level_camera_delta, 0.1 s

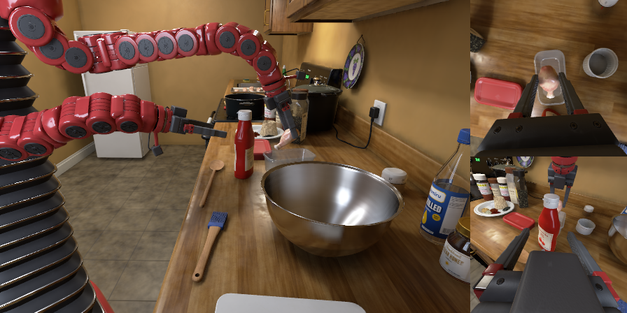R -55 215 753, 85 29 44, 46 0 -89, 80. L 175 242 828, 39 91 11, 24 1 -97, 42. Camera 374, 0 37 93, 100 0 0

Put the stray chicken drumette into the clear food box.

R500500501 L504500497500500497496
